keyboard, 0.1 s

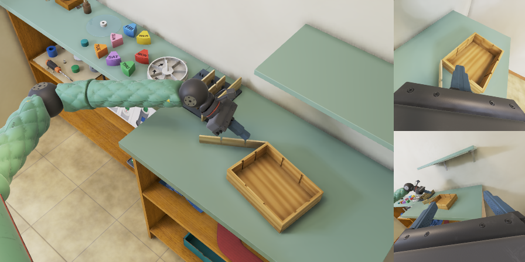R 280 900 186, 38 7 92, 92 7 -38, 110. L 148 1032 806, 76 57 -31, -38 -1 -93, 0. Base. Camera 1979, 0 78 62, 100 0 0

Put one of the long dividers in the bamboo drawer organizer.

L> a2 f2 w3 i1 q1 z36
